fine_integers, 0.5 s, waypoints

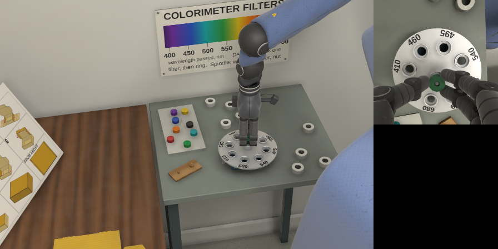R 638 -46 90, 0 0 -100, -84 54 0, 15, tips 0 -20 176, 15 17 177, -15 18 178. Camera -438 681 1226, 69 -33 -64, -47 -88 -5
63839,-4635,8979,-14993,27576,16,1543,0,-2044,17580,1517,1704,17729,-1517,1793,17789

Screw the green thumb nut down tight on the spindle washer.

63664,-4636,8937,-312,31399,26,38,0,-1409,17340,1517,1319,17597,-1517,1165,17587
